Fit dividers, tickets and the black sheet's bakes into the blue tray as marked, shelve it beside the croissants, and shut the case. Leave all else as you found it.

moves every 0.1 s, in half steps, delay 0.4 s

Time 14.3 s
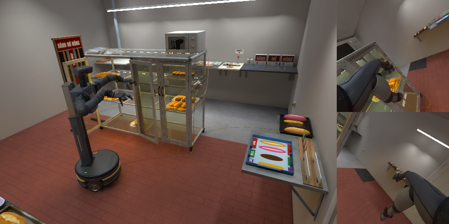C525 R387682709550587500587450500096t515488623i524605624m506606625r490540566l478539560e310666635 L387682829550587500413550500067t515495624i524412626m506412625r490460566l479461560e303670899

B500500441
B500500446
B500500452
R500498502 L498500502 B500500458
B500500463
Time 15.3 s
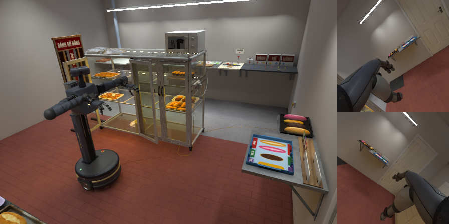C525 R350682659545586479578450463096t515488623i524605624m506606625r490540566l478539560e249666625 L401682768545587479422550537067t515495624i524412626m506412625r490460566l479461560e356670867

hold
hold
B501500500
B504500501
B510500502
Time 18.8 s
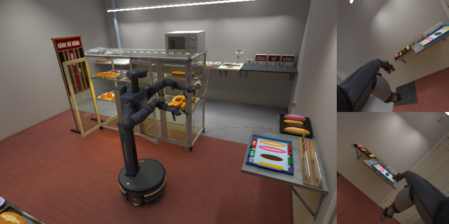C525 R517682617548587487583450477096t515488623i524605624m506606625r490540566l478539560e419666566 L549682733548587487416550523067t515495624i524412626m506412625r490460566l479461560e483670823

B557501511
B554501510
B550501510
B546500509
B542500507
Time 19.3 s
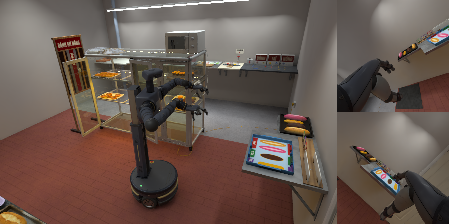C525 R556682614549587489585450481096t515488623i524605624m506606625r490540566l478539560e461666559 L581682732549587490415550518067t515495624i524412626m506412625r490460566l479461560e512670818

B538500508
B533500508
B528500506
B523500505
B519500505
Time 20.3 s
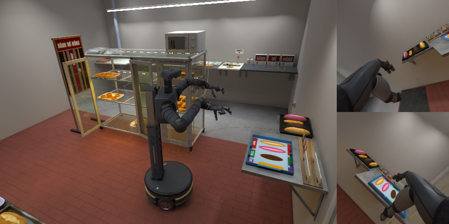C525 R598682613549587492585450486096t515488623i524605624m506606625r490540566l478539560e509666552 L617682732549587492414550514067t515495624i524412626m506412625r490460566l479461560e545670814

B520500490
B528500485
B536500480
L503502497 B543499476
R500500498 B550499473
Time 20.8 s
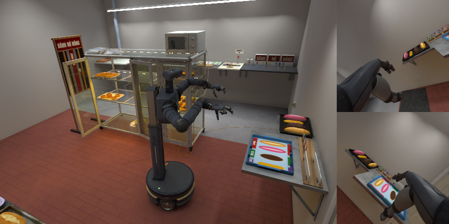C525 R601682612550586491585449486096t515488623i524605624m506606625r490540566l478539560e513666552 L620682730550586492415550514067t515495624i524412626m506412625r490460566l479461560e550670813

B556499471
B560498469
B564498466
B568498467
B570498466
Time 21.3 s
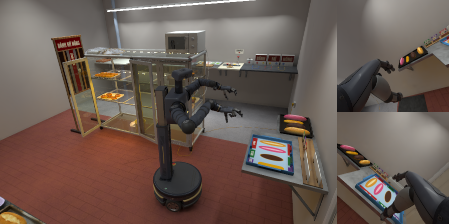C525 R617682598549586488584450479096t515488623i524605624m506606625r490540566l478539560e523666546 L646682714549586488416550521067t515495624i524412626m506412625r490460566l479461560e579670804

B571498464
B571497464
B570497464
B568498466
B565498470
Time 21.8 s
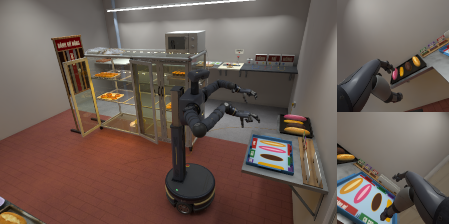C525 R639682573547586481580450468096t515488623i524605624m506606625r490540566l478539560e539666534 L683682685547587482419550532067t515495624i524412626m506412625r490460566l479461560e627670783

B561498470
B556498471
B551498475
B544499479
B537499483
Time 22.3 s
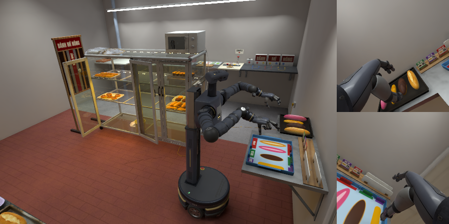C525 R659682545544587476576450458096t515488623i524605624m506606625r490540566l478539560e554666519 L717682650544587476424550542067t515495624i524412626m506412625r490460566l479461560e674670755

R499498504 L497498505 B530499486
B522499489
B514500494
hold
hold
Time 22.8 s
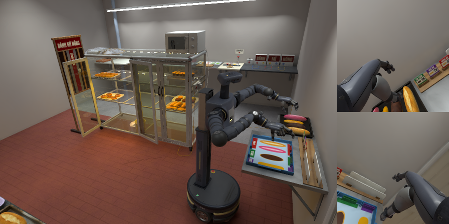C525 R670682525541587472572450451096t515488623i524605624m506606625r490540566l478539560e564666508 L737682625542587472428550548067t515495624i524412626m506412625r490460566l479461560e705670731

hold
R503498512501494506500t500508501i500489501m500492500 L504498530503498505500 B501500500
R512502520505486513500t500512501i500485501m500488500 L515498558507496513500
R519500529508480519500t500512501i500486500m500488500 L523496585510496516500
R518498537509476521500t500512500i500489500m500488500 L522496602510494518500
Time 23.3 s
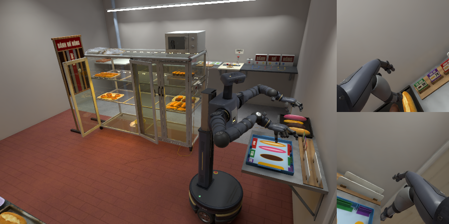C525 R672682521541587471571450450096t515488623i524605624m506606625r490540566l478539560e567666505 L741682620541587472429550549067t515495624i524412626m506412625r490460566l479461560e712670725

R515498540509476523500t500513500i500488500m500488500 L521494608512494520500
R516500537509476523500t500513500i500487500m500488500 L523494606513494522500
R520502535509474523500t500512500i500488500m500488500 L525496605513494522500
R522502536509474523500t500511500i500488500m500488500 L525498605513494522500
R521500538509476523500t500510500i500490500m500488500 L525496607512494520500
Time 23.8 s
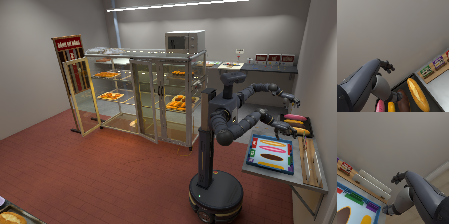C525 R675682527533592481583462459075t515501624i524589625m506593625r490540566l478539560e571664504 L744682637532592479422539550067t515495624i524412626m506412625r490460566l479461560e703672737

R516500537509478521500t500509500i500495500m500489500e542480505 L524496601512494520500
R512500528505482515500t500508500i500497500m500495500 L517498576509494514500
R508500517504488509500t500503500m500496500 L510498547506496509500
R503500505503494505500m500499500 L505498521
Rt500504499i500496499m500496499r500500499 L501498506502500502500
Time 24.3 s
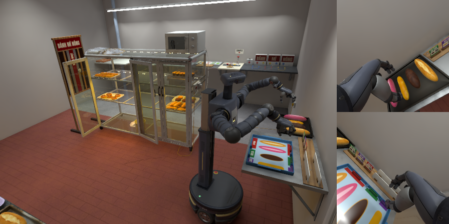C525 R680683539513599495597486480035t515521624i524568625m506572625r490540566l478539560e582660504 L751681669512599492413515548067t515495624i524412626m506412625r490460566l479461560e690674747

Rt500502500i500499500m500499500r500501500
Rt500505499i500498499m500498499r500500499
Rt500500501i500501500m500501500r500500501
Rt500499500i500501500
hold
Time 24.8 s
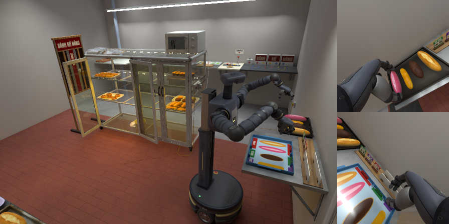C525 R681683543507600499599493487026t515526624i524566625m506567625r490540566l478539560e587657505 L752681679506600496412507547067t515495624i524412626m506412625r490460566l479461560e688675748

Rt500499500
R502504498 L500500498
R515516486500506498500 L501500494500508498500
R529532473500512498500 L500500490498518498500
R542548460500516498500 L501500485496528499500
R551558452499518496500 L502502481496532499500
R554562449499518496500 L502502481496534499500
R553560450499518496500e529520502 L502500481496534499500
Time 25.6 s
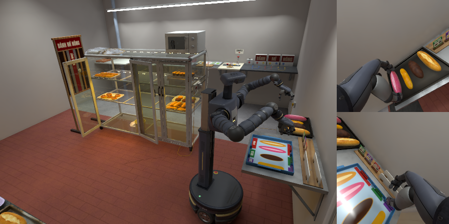C525 R682684541507600499599493485024t515527624i524566625m506566625r490540567l478539560e588658505 L752681678507600496413508549067t515495624i524412626m506412625r490460566l479461560e688675748

R553560450497518495500 L502500481496534499500
R553560452497520495500 L502500479496534499500
R553560450499520496500 L502500479496534499500
R553556452499518496500 L502502481494534499500
R539544463497514497500 L502502481494534499500
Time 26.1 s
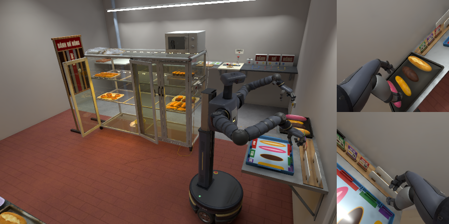C525 R694698530509600497595491471024t515527624i524566625m506566625r490540567l478539560e595664505 L753681674506599491428510569067t515495624i524412626m506412625r490460566l479461560e689675748

R524528478497508497500 L500500482495534497500
R510512490500504498500 L500500482495534497500
R502502498500502498500 L500500482496534499500
L502500479496534499500
L502500479496534499500
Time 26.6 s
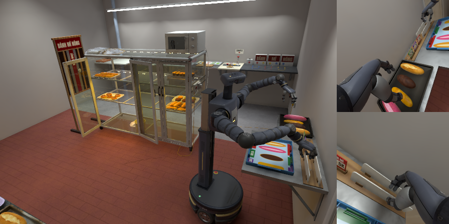C525 R708714517511599494589488456024t515527624i524566625m506566625r490540567l478539560e604671506 L753681668503599485454514588067t515495624i524412626m506412625r490460566l479461560e693674745

L502500481496534499500
L502500481496534499500e527490474
L502500479496534499500e525486472
R500500500 L502502479496534499500
L502500481496534499500
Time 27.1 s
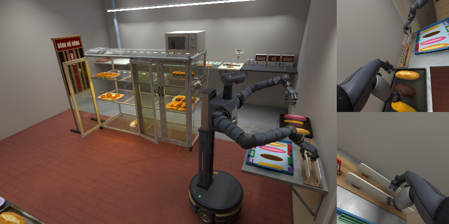C525 R710716515513599493587486453024t515527624i524566625m506566625r490540567l478539560e605673507 L753681663500598481484519597067t515495624i524412626m506412625r490460566l479461560e699673740

L502500481496534499500
L502502479496534499500
L502502479498532498500
L501500485498524498500
L500500492498516498500
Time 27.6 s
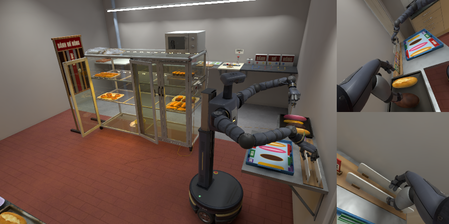C525 R711716515513599493587486453024t515527624i524566625m506566625r490540567l478539560e605672507 L754681657493597478519523595067t515495624i524412626m506412625r490460566l479461560e707670732

hold
hold
L500498500
hold
hold
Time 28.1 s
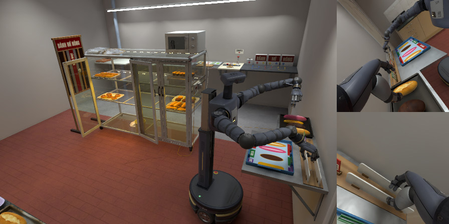C525 R711716515513599493587486453024t515527624i524566625m506566625r490540567l478539560e605672507 L754681652489597477542526587067t515495624i524412626m506412625r490460566l479461560e713669724

hold
R502516500500498500500
R506532499500496500500
R506542499e504514501
R503540497e502510502
R500532500
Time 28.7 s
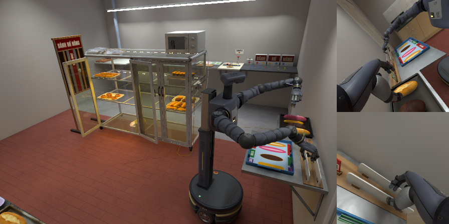C525 R711716515513599493587486453024t515527624i524566625m506566625r490540567l478539560e605672507 L754681652489597477543526586067t515495624i524412626m506412625r490460566l479461560e713669724

R498520500
hold
hold
R500500500
hold
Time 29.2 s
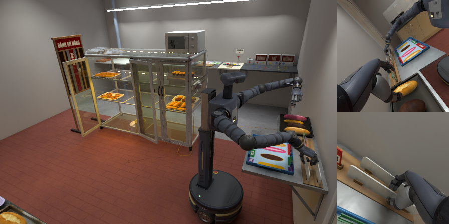C525 R712726515513599494588486455024t515527624i524566625m506566625r490540567l478539560e606676507 L754681652489597477543526586067t515495624i524412626m506412625r490460566l479461560e713669724

Rt500505500i500497500m500497500
Ri500496500m500496500
Rt500505500m500496500
Rt500505500i500496500m500496500
Rt500504500i500496500m500496500
Rt500504500i500496500m500496500
Rt500505500i500496500m500496500
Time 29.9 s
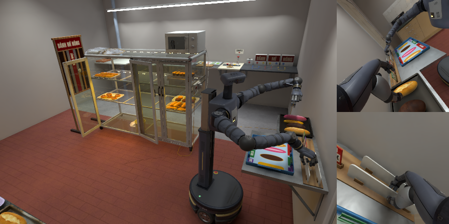C525 R712727515513599494588486455017t515531624i524563625m506563625r490540567l478539560e606676507 L754681652489597477543526586067t515495624i524412626m506412625r490460566l479461560e714669724

Ri500496500m500496500
Rt500505500i500496500m500496500
Rt500505500i500495500m500495500
Rt500500499i500495500m501500500
Rt500507498i499498499m500498499r500500499
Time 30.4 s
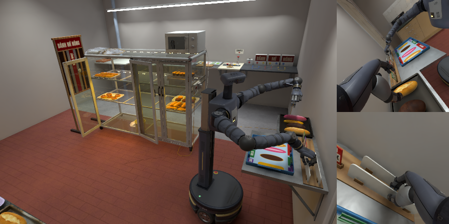C525 R712726515513599494588486455005t515537625i524557625m506557625r490540567l478539560e606676507 L754681652489597477543526586067t515495624i524412626m506412625r490460566l479461560e713669724

Rt501513496i498497498m500496498r500500497l501500498
Rt502518494i498495497m499494497
R500496500t502515494r500500497l501500497
R500484500t502515494i499492497m499492496r500500497l501500497
R498466500r500500497
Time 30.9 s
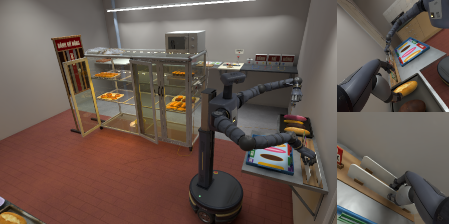C525 R712726515513599494588486455001t515538625i524554626m506555625r490540566l478539560e606676507 L754681652489597477543526586067t515495624i524412626m506412625r490460566l479461560e713669724

R483450508r500500497l500500498
R467442517500498500500r500500497l500500498
R460456521500486500500
R459476517500476500500r500501497l500501498
R462490514500470500500
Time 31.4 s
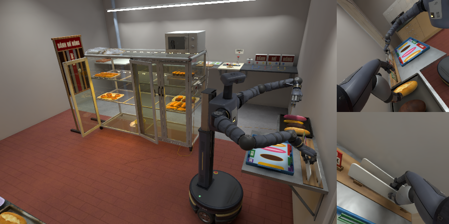C525 R711723515513599494588486455000t515541624i524555625m506555625r490540562l479539556e606675507 L754681652489597477543526586067t515495624i524412626m506412625r490460566l479461560e713669724

R464496514500466500500
R464500514500464500500t501515495r500501499l500501499e454498494
R465498516500464500500e456496495
R464498514500464498500e458502497
R464500514498464500500m500493497r499501499l500501499e463504498
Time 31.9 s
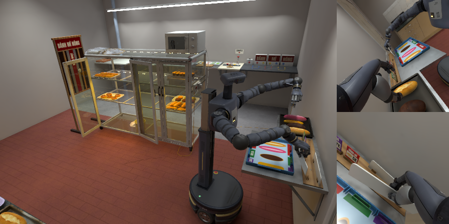C525 R701714520514599495595485472000t515541624i524555625m506555625r490540558l479540553e595672504 L754681652489597477543526586067t515495624i524412626m506412625r490460566l479461560e714669723

R466502514498464500500e467504499
R466500514500464500500
R464498514500464500500r500502499 L500500500
R464498514500464498500
R465498516500464498500
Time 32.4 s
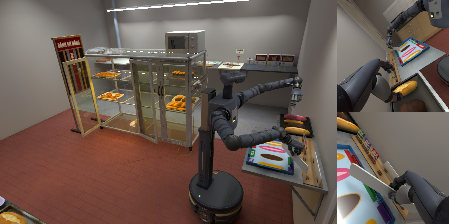C525 R691714524515599499599485505000t515540625i524555625m506555625r490541557l478541551e583672503 L754681652489597477543526586067t515495624i524412626m506412625r490460566l479461560e713669724

R466500514500464500500
R466500514498464500500
R466500514498464500500
R465500516498464500500
R464500514500466500500
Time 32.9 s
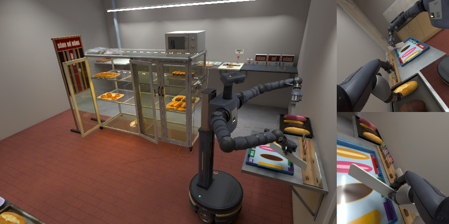C525 R682714528516599504591484537000t515540625i524554625m506555625r490543556l478542551e575674503 L754681652489597477543526586067t515495624i524412626m506412625r490460566l479461560e714670723

R464500514500466500500e490500500
R466500514500464500500
R468498513498464500500
R468500513498464500500
R472500512500464500500
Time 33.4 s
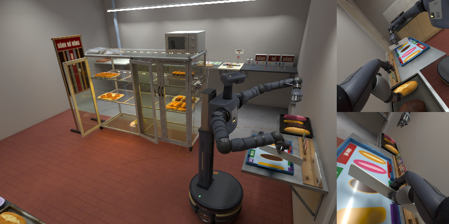C525 R672714532514599508574484565000t515540625i524554625m506555625r490543556l478542551e572677503 L754681652489597477543526586067t515495624i524412626m506412625r490460566l479461560e714670723

R474504512500468500500
R481508508500480500500
R487512507
R493510504
hold
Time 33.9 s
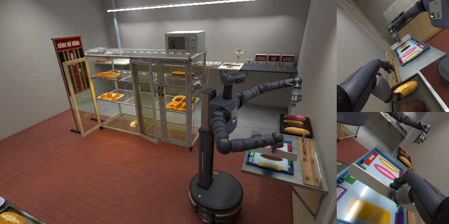C525 R664714536512599511549485586000t515540625i524554625m506555625r490543556l478542551e571678503 L754681652489597477543526586067t515495624i524412626m506412625r490460566l479461560e714670723

hold
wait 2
R500500500498500500500
R500504500
R500506502498502500500
R500508502496502499500
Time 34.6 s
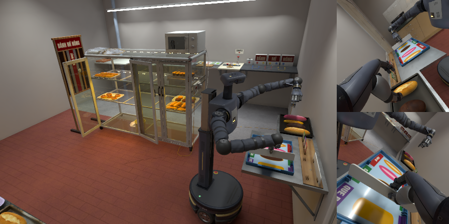C525 R661716537511599511544485589000t515540625i524554625m506555625r490543556l478542551e571679503 L754681652489597477543526586067t515495624i524412626m506412625r490460566l479461560e714670723

R500510500494502499500
R500510500496502501500
R502510500496502501500
R500510500
R498510500
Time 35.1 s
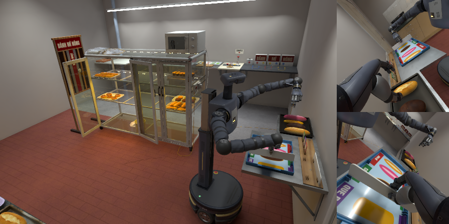C525 R662717537511599510544486589000t515540625i524554625m506555625r490543556l478542551e571679503 L754681652489597477543526586067t515495624i524412626m506412625r490460566l479461560e714670723

R498510500
R496508501
R495508503
R497508503
R498510500502500502500
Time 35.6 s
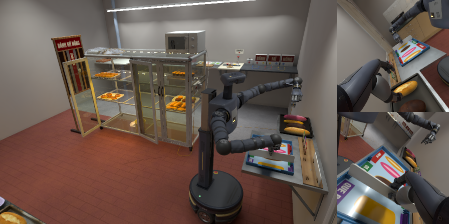C525 R662720537511599506545490588000t515540625i524554625m506555625r490543556l478542551e571679503 L754681652489597477543526586067t515495624i524412626m506412625r490460566l479461560e714670723

R500510500
R500510500501500504500
R500510500501500504500e506494499
R502510500503500503500t503515494
R502508500503500503500
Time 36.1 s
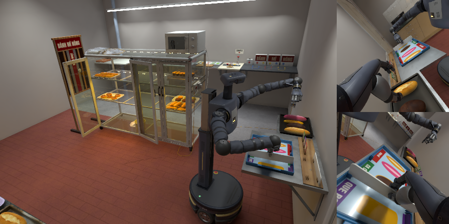C525 R661722537511599506546490588000t515540625i524554625m506555625r490543556l478542551e570680504 L754681652489597477543526586067t515495624i524412626m506412625r490460566l479461560e714670723

R502510498
R502510498500500502500
R500510500
R500508500
R500506500
